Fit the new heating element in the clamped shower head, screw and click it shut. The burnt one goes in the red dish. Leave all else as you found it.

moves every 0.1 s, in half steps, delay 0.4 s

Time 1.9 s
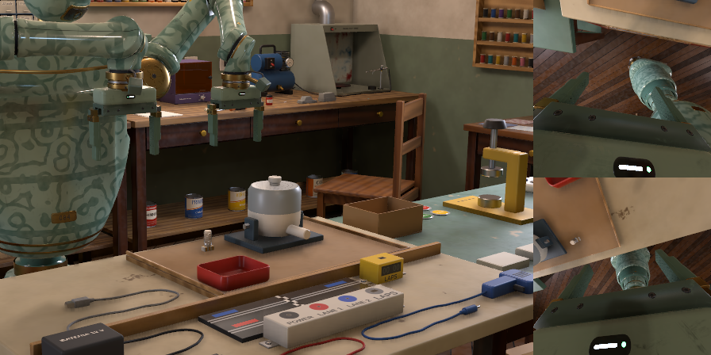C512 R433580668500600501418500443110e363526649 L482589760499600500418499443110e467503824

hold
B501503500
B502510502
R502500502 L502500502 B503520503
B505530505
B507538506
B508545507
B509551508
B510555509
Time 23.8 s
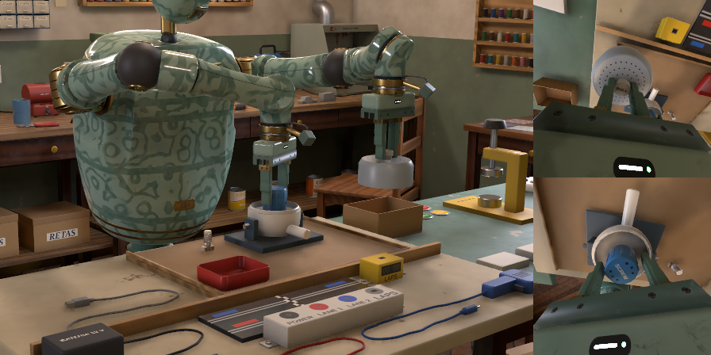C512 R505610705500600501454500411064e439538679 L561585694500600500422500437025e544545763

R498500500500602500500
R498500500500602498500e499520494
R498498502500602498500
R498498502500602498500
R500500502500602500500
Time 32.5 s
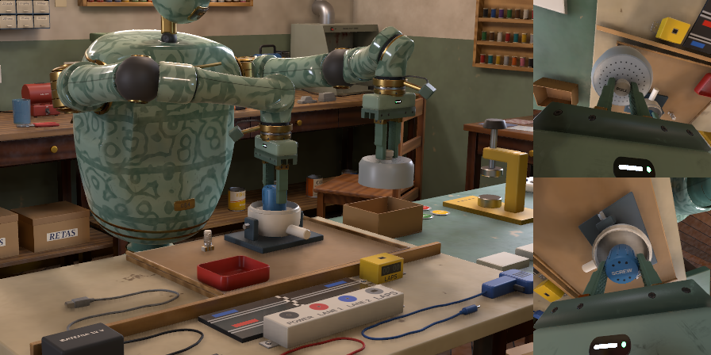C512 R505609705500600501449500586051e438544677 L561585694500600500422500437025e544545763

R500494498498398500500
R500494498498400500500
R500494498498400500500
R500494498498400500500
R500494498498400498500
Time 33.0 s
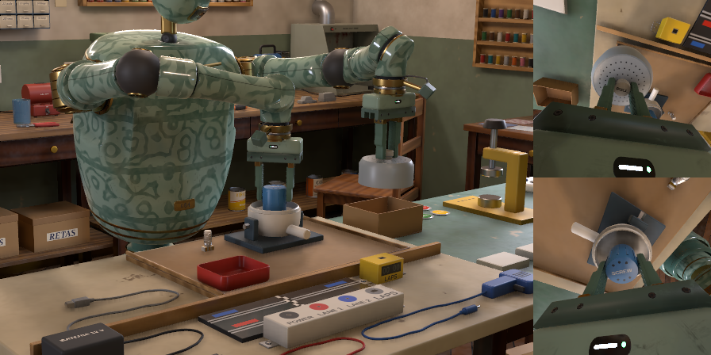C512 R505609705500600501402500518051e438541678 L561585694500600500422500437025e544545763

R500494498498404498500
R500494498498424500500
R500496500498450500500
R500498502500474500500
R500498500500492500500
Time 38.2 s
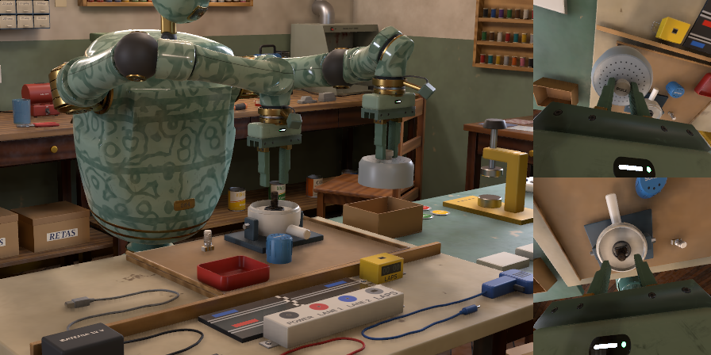C512 R504601705500600499424500435042e438533680 L561585694500600500422500437025e544545763

R500538500502500502500
R500530500
R500520500
R498514500500500498460
R498506500500500498460
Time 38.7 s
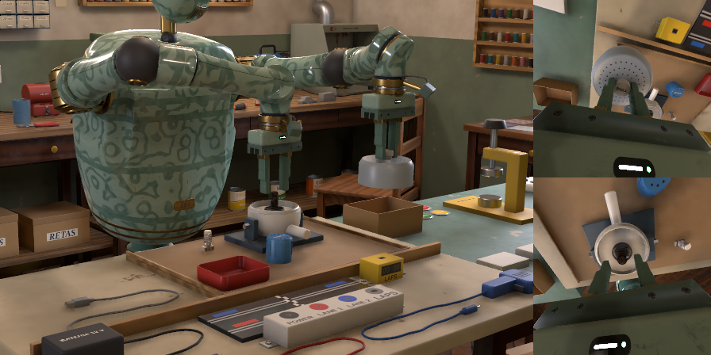C512 R504606705500600500424500435042e438535680 L561585694500600500422500437025e544545763

R498498500500500500476
hold
hold
hold
hold
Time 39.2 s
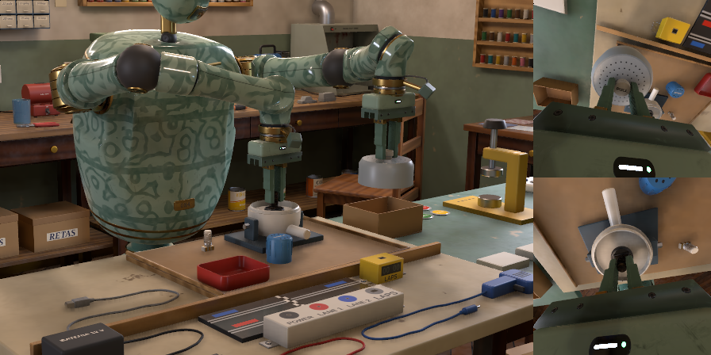C512 R504610705500600501424500435015e439539679 L561585694500600500422500437025e544545763

R498496502
R498494502
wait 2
R498470500
R495450491500502500500
R485460458500510500500
R474484423500518500500
R470496403500524500500
R469498397498524500500
R469498401498524502500
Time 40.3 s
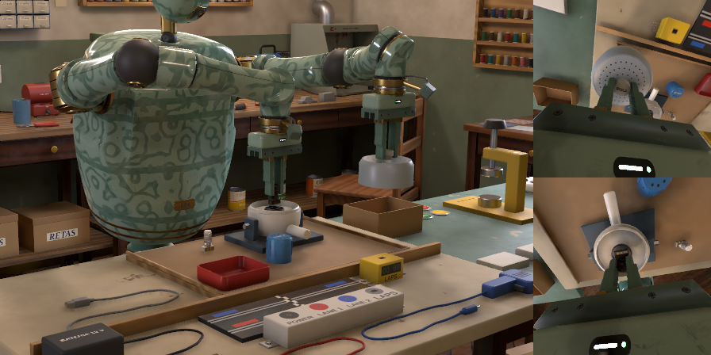C512 R504605704500600501423500436015e438535679 L561584694500600500422500437025e544544763

R467502401498524502500
R469510401500522500500
R469518401500522500500
R470524407498518500500
R470530407498514500500
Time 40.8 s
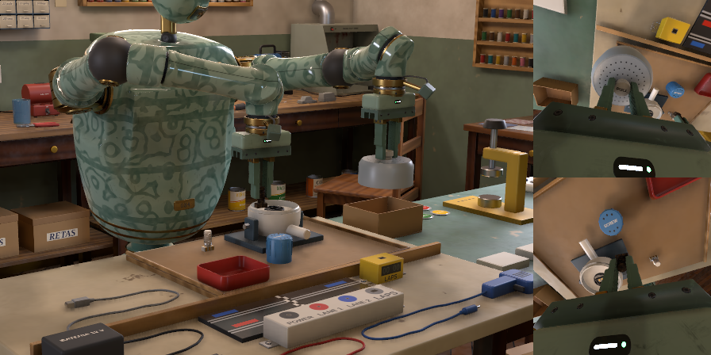C512 R497603679500600501412500453015e426535672 L561585694500600500422500437025e544545763

R473536411498514500500
R474536419498514500500
R480528436498510500500
R487518457498506498500
R494510481
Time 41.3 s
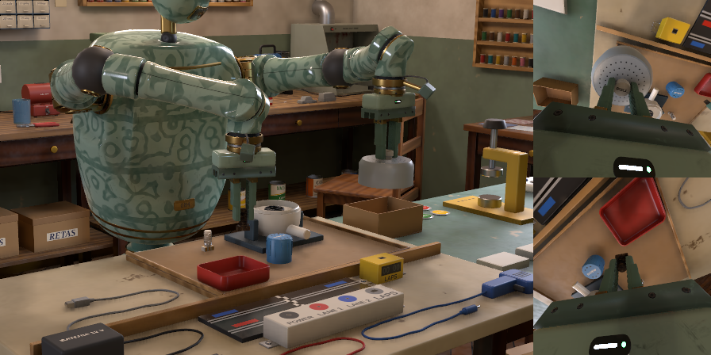C512 R488608653499600501405500469015e419540669 L561585694500600500422500437025e544545763

hold
hold
hold
hold
hold
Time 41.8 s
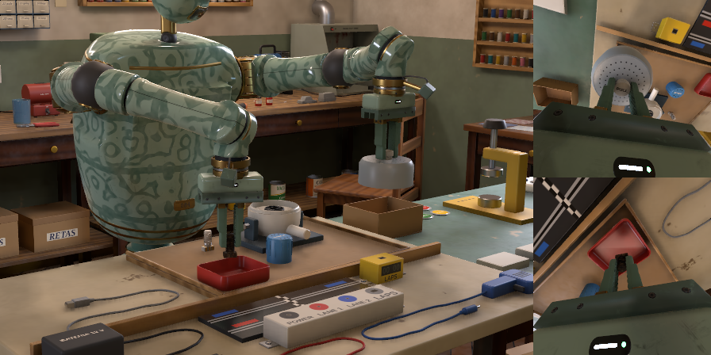C512 R484615638500600500403500477015e419546668 L561585694500600500422500437025e544545763

R500498502
hold
R500500502
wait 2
R502518502
R504536503
R504538503
R502530504
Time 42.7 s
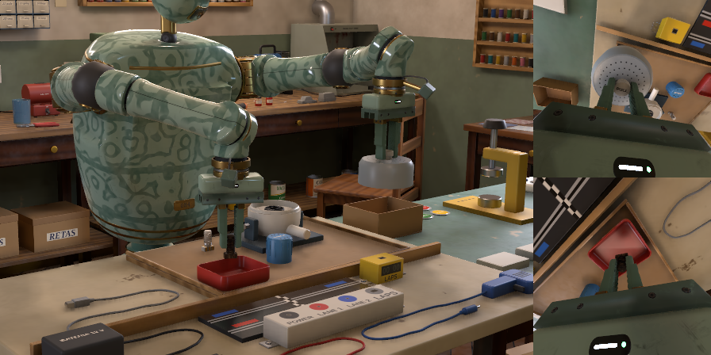C512 R484616638500600500403500477015e420546668 L561585694500600500422500437025e544545763

R500524502
R500518502
R500510502
hold
R500500500
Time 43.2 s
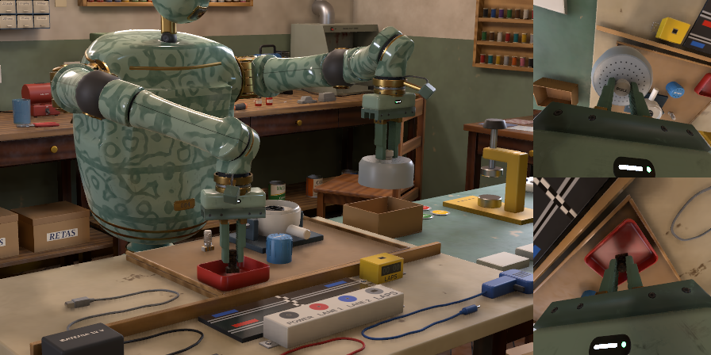C512 R485623638500600500403500477015e421551668 L561585694500600500422500437025e544545763

hold
R500500500500500500515
hold
hold
hold
R498494502
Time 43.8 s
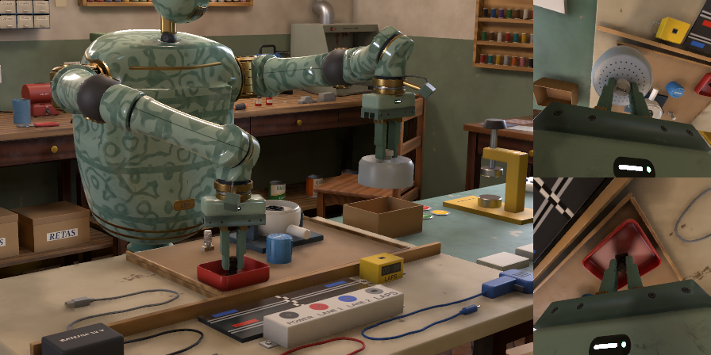C512 R485626638500600500403500477015e422552668 L561585694500600500422500437025e544545763

R498472502
R497448506500498500515
R488448536500490500500
R479462571500482500500
R472482594500474500500
R467496603502470502500
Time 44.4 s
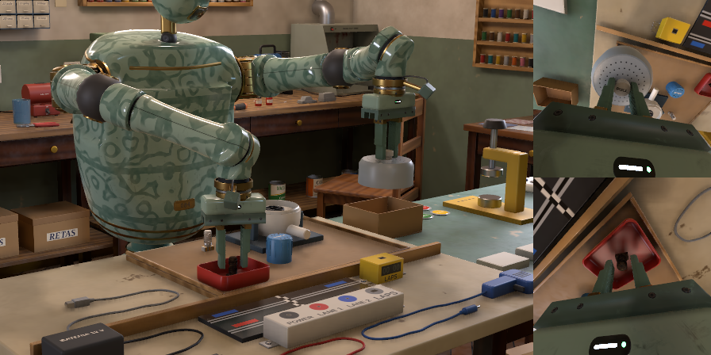C512 R485624638500600500403500477030e421551668 L561585694500600500422500437025e544545763

R467502607502470502500
R467504609502470500500
R467502609502468500500
R469502603502470500500
R476502582502478502500
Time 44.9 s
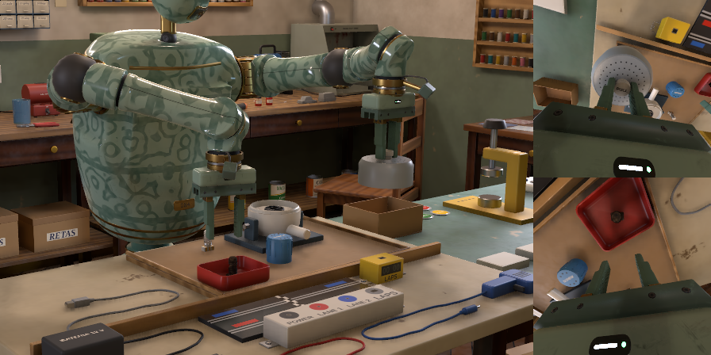C512 R479616657500600500409500459045e410542666 L561585694500600500422500437025e544545763

R483502555500484502500
R492500529
R497500510
R498500502502500500500
hold
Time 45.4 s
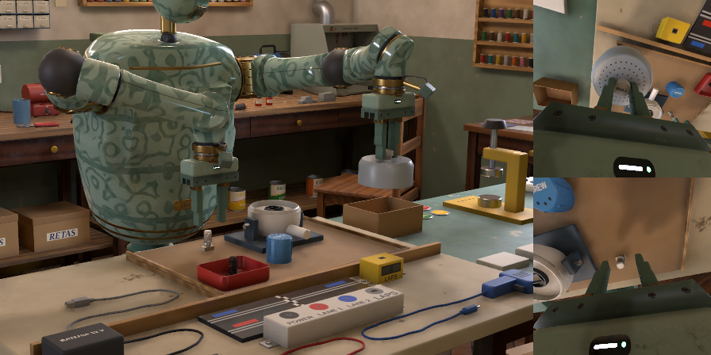C512 R472616682500600500421500438045e405540665 L561585694500600500422500437025e544545763

R500502500
R500520502500502500500
R500540502
R498546500500502498500
R498540500500504498460
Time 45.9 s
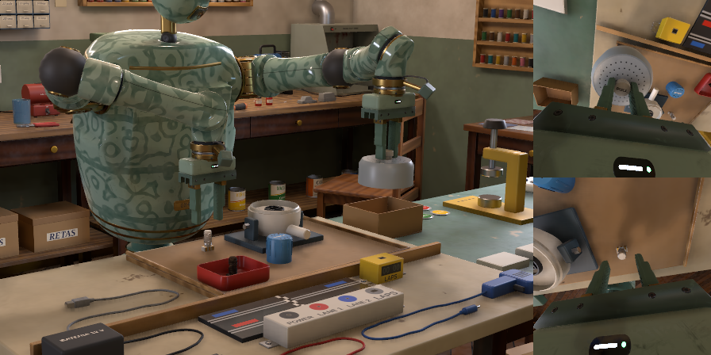C512 R470617687500600500425500434045e405540665 L561585694500600500422500437025e544545763

R498522502500502500460
R500504502500500500460
R500498500500500500484
hold
hold
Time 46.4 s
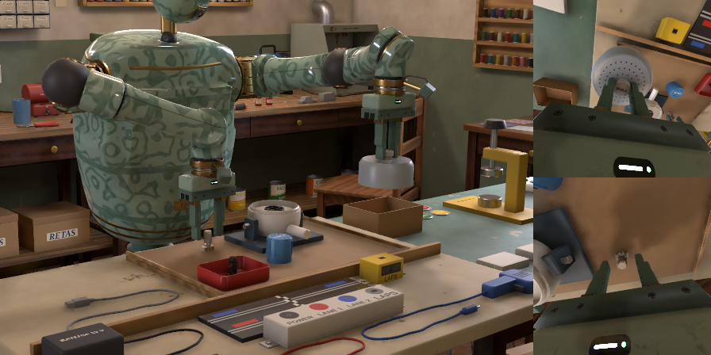C512 R470626687500600500423500436043e406545664 L561585694500600500422500437025e544545763

hold
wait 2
R500472502
R502442504
R518422514
R539414523
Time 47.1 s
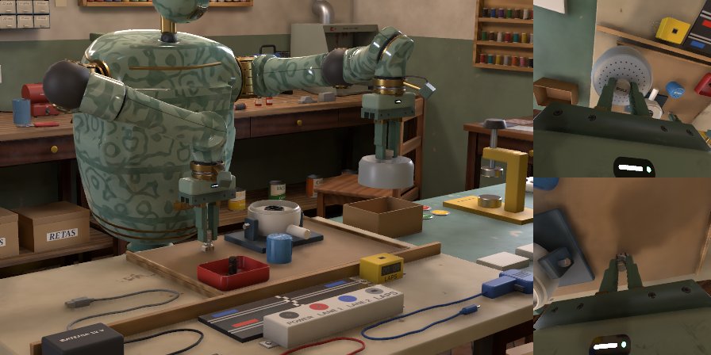C512 R470627687500600501423500436015e407546664 L561585694500600500422500437025e544545763

R563426536
R580448546
R593466551
R593478553
R583490548
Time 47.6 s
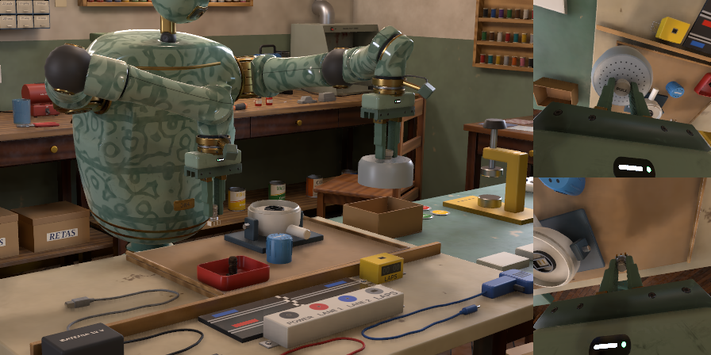C512 R475611690500600500423500436015e409537666 L561584694500600500422500437025e544545763

R568502540
R543516525
R519522510
R504516501
R498506500
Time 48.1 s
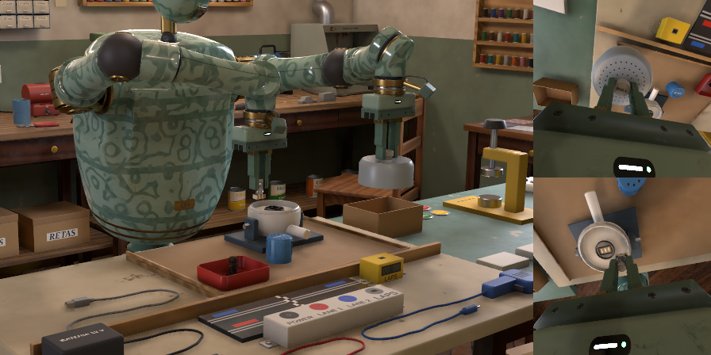C512 R496602701499600500423499436015e432533676 L561585694500600500422500437025e544545763

hold
hold
hold
hold
R498500500
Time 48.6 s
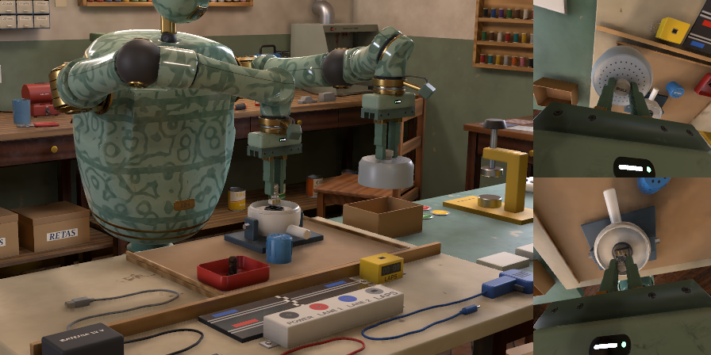C512 R504606706500600501423500436015e439536679 L561585694500600500422500437025e544545763

R498500498
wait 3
R500504502
R500512502498498498500
R500514502
R500512500500500500500
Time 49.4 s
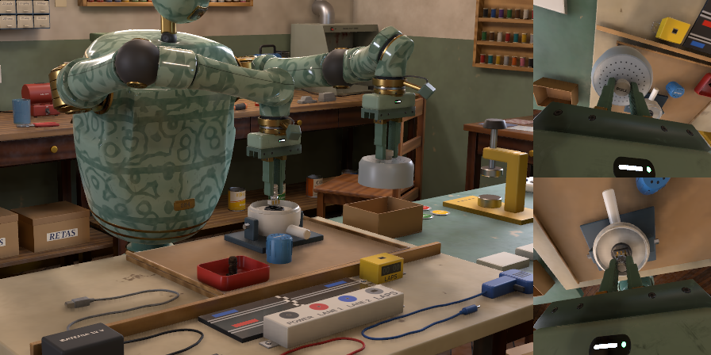C512 R504606705500600501423500436015e438536679 L561585694500600500422500437025e544545763

hold
hold
hold
R498506502
R498514502
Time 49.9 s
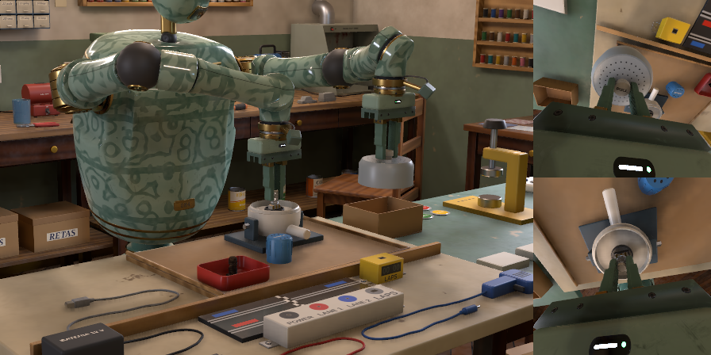C512 R504609705500600500423500436015e439538679 L561585694500600500422500437025e544545763

R500514502
R500516502
R498518502
hold
R498512502
R498506502
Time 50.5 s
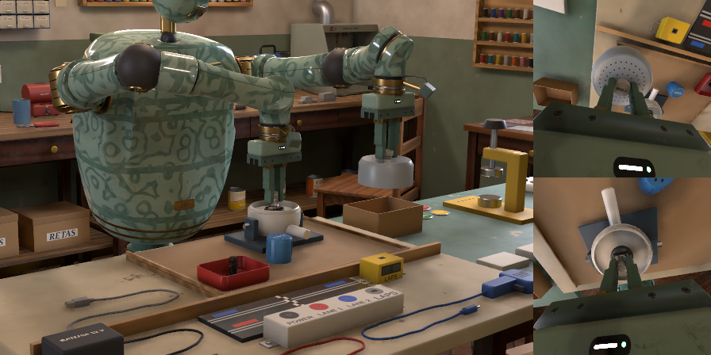C512 R504610705500600500423500436015e439539679 L561584694500600500422500437025e544545763

R498500502
R500496502
R500494502
hold
hold
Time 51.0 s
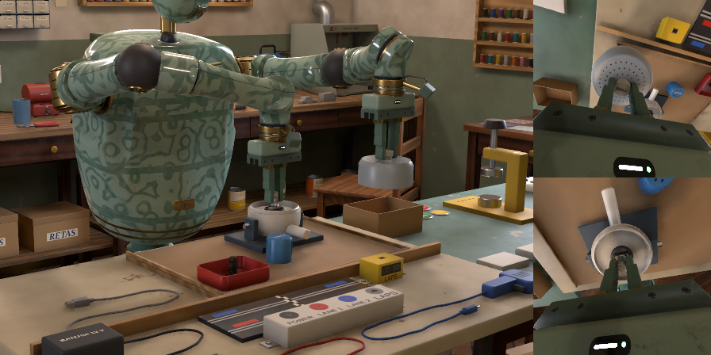C512 R504610705500600500423500436015e439539679 L561585694500600500422500437025e544545763

R498498502
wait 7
R498498502500500500515
hold
hold
hold
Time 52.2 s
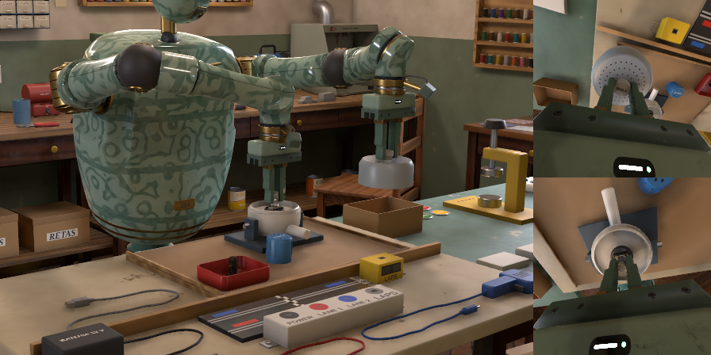C512 R504610705500600500423500436015e439538679 L561585694500600500422500437025e544545763

R500494500
R500468500
R501448490500500500540
R502462453500498500540
R504488417500498500540
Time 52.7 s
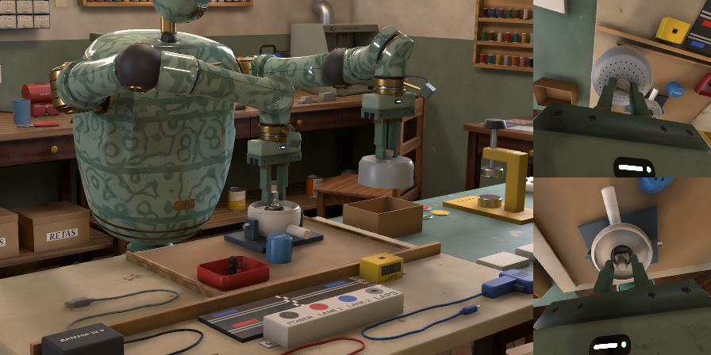C512 R504610706500600500423500436030e439538679 L561585694500600500422500437025e544545763

R507506394498498500517
R507516392498496500500
R506528401
R505538415500498500500
R503544447
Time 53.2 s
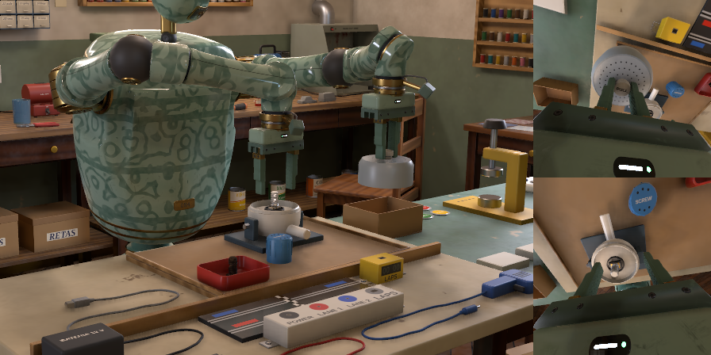C512 R505603693500600500424500435080e436535678 L561585694500600500422500437025e544545763

R501540480
R500524498
hold
hold
hold
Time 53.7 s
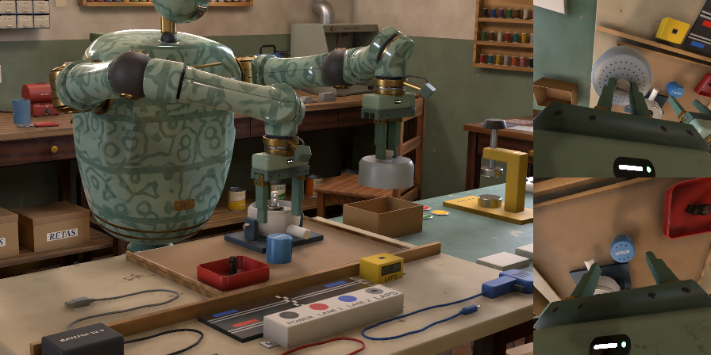C512 R507612671500600501425500433080e436542676 L561585694500600500422500437025e544545763

R500524500498500498494
R500550498
R500556498
R500546500
R500530502
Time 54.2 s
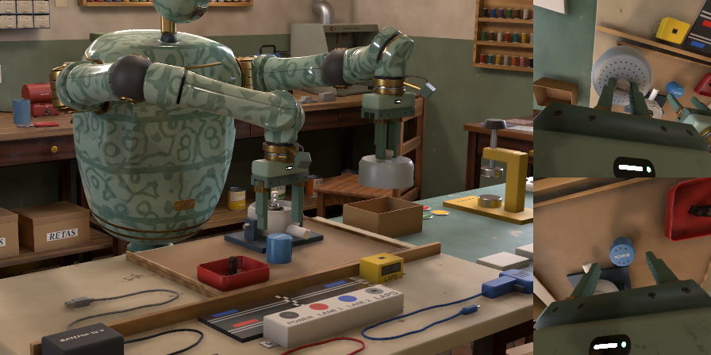C512 R507615671500600500425500433079e436544676 L561585694500600500422500437025e544545763

R498514502500498500460
R498504502500498500460
R500500502500500500460
R500500500500500500490
R500500500500500500490
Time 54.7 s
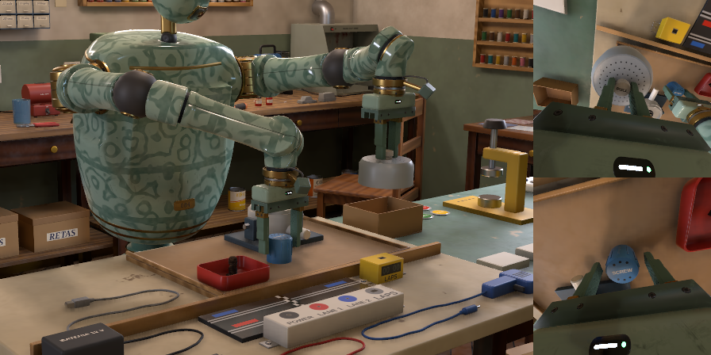C512 R507626671500600500425500433074e437551676 L561585694500600500422500437025e544545763

R500500500500500500490
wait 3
R498474502
R498446502
R498418502
R499404508
R498402529
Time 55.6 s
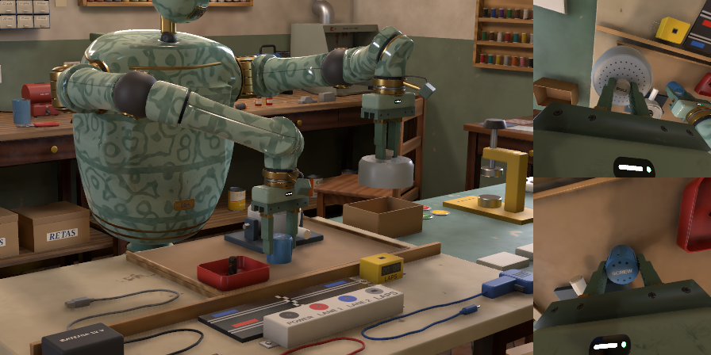C512 R507627671500600500426500433051e438551676 L561585694500600500422500437025e544545763

R495416553
R494440577
R492464596500496500500
R491482602500472500500
R492492600502446500500
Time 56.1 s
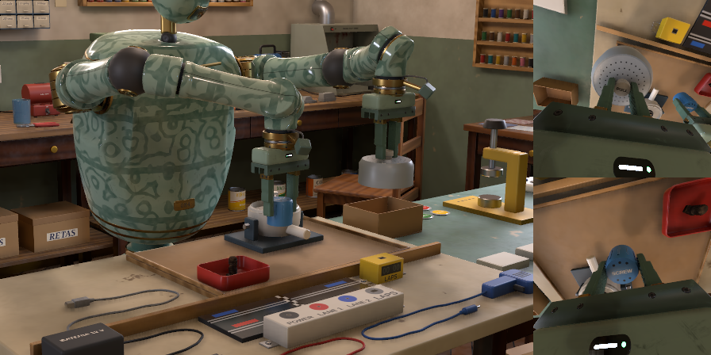C512 R507606674500600499426500433051e435538677 L561585694500600500422500437025e544545763

R494508581502442502500
R497524553500456502500
R497534527500476500500
R499534508500492500500
R498522500
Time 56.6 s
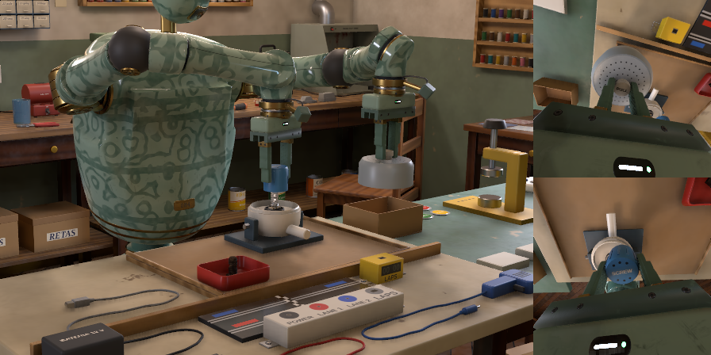C512 R505597695501600499437499423051e435530680 L561585694500600500422500437025e544545763

hold
hold
hold
R500512502502500500500
R500524502
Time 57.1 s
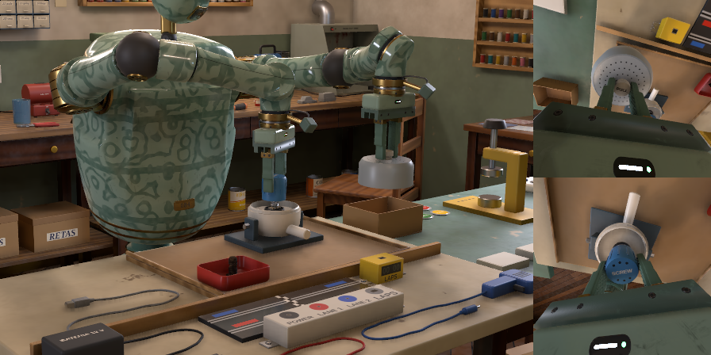C512 R504604705500600499460499408051e438533680 L561585694500600500422500437025e544545763

R500524500
R498518500500504500500
R498510502500530500500
R498502502500558498500
R498500502500582498500
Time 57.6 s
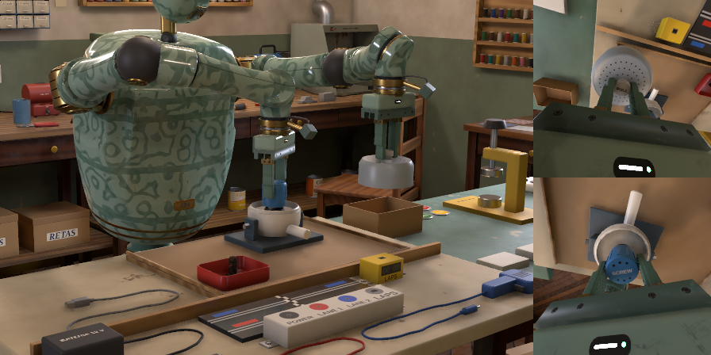C512 R505608705500600500460500408051e439535680 L561585694500600500422500437025e544545763

R498500502500598498500
R498500502500606498500
R498500502500606498500
R498500502500606498500e497522492
R498500502500608498500
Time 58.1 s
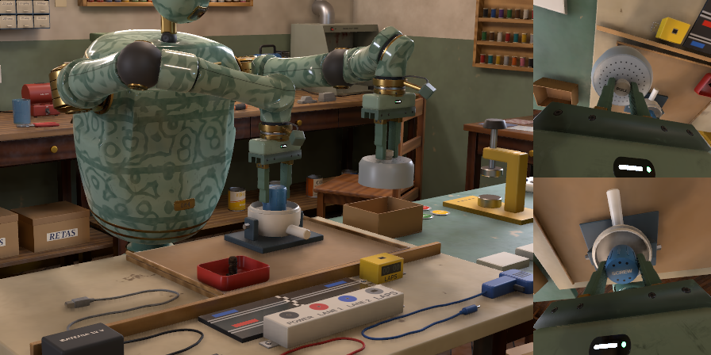C512 R505609705500600500422500438051e439537679 L561585694500600500422500437025e544545763

R498500502500608498500
R498500502500606498500
R498500502500606498500
R498500502500606498500
R498500502500606498500
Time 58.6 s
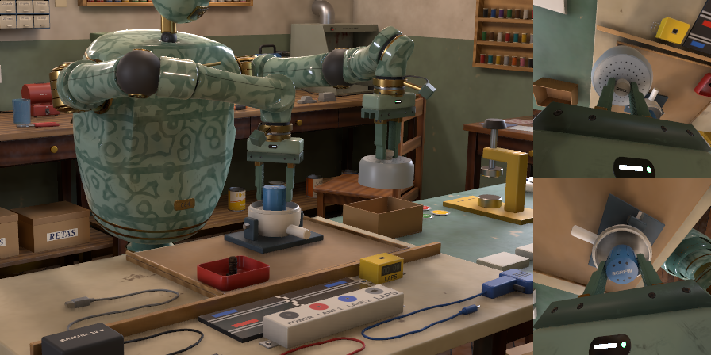C512 R505609705500600500405499532051e439541678 L561585694500600500422500437025e544544763

R498500502500604498500
R498500502500606498500
R498500502500608498500
R498500502500606498500
R498500502500606498500
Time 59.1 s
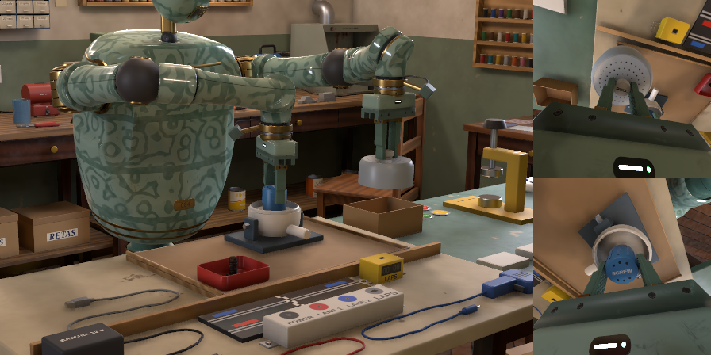C512 R505610705499600501475499597051e438545677 L561585694500600500422500437025e544545763

R498500502500604498500
R498500502498606498500
R498500502498606498500
R498500502500604498500
R498500502500604498500
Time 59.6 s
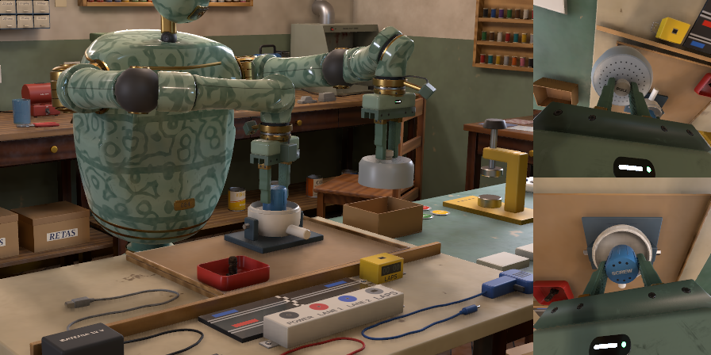C512 R505610705500600501568500573051e438549677 L561585694500600500422500437025e544545763

R498500502500606500500
R498500502500606500500
R498500502500606500500
R498500502500606500500e500532502
R498500502500602500500
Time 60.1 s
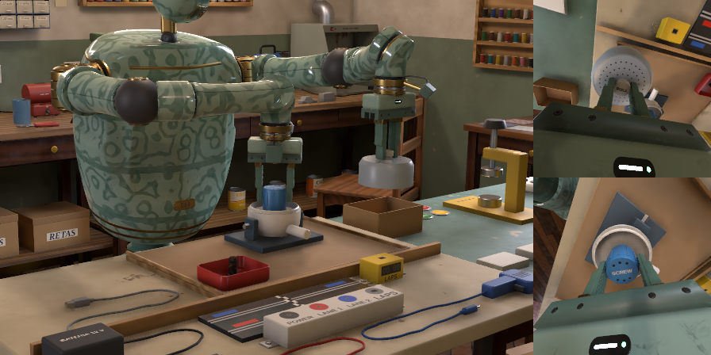C512 R505610705500600501598500483051e438554676 L561585694500600500422500437025e544544763

R498500502500580500500
R498500502500554500513
R498500502500532500500
R498500502500510500500
R498500502500474500500
